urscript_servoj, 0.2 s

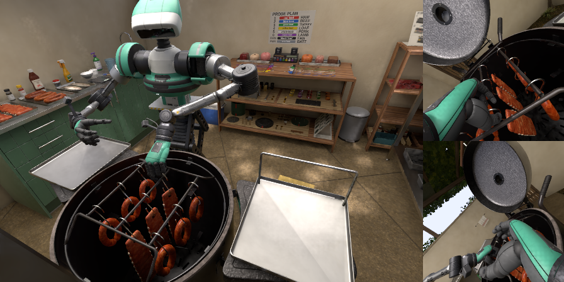R joints 27 43 -32 103 129 -34 16, 484 -45 1183, -21 98 5, 98 21 2, 81, tips 15 -1 124, 21 95 126, 4 95 125, -13 95 122, -28 96 106. L joints 92 56 -108 113 42 -57 70, 516 187 1021, 9 6 -99, -99 8 -8, 13, tips 14 -26 125, 15 -64 125, 6 -44 74, -10 -40 66, -21 -39 60. Torso joints 378. Base. Camera 994 600 1566, -77 -30 -56, -33 94 -6
servoj([0.4695, 0.7586, -0.5524, 1.7956, 2.2555, -0.5847, 0.2775]) # right
rq_move(39) # right
set_thumb([0.015, -0.001, 0.124]) # right
set_index([0.021, 0.095, 0.126]) # right
set_middle([0.004, 0.095, 0.125]) # right
set_ring([-0.013, 0.095, 0.122]) # right
set_little([-0.028, 0.096, 0.106]) # right
servoj([1.6134, 0.9842, -1.8772, 1.9733, 0.7315, -0.9910, 1.2146]) # left
rq_move(221) # left
set_thumb([0.014, -0.026, 0.125]) # left
set_index([0.015, -0.064, 0.125]) # left
set_middle([0.006, -0.044, 0.074]) # left
set_ring([-0.010, -0.040, 0.066]) # left
set_little([-0.021, -0.039, 0.060]) # left
set_torso([0.378])
set_base([0.000, 0.000, 0.0000])

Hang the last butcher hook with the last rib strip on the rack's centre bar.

rq_move(38) # right
set_little([-0.028, 0.097, 0.106]) # right
servoj([1.6110, 0.9794, -1.8759, 1.9655, 0.7294, -0.9869, 1.2144]) # left
rq_move(216) # left
set_thumb([0.013, -0.024, 0.125]) # left
set_base([0.000, 0.000, -0.0001])
